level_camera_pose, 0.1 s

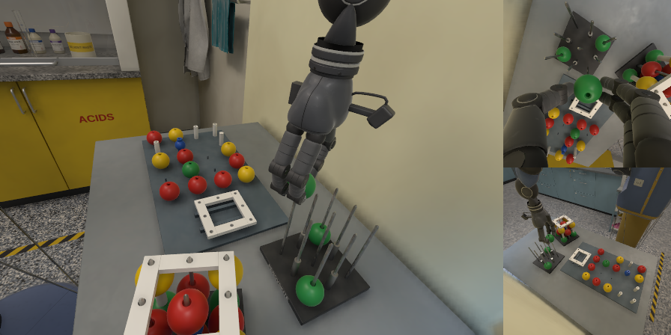R 107 244 310, 0 100 0, -62 0 -78, 42, tips 0 -33 176, 15 31 178, -15 32 178. Base. Camera 471, 5 59 81, 100 -9 0
R527561328500600500438500422042t500500500i500500500m500500500 B500500500

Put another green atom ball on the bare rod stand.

R527564328500600500438500422027t500508498i500494499m500493499
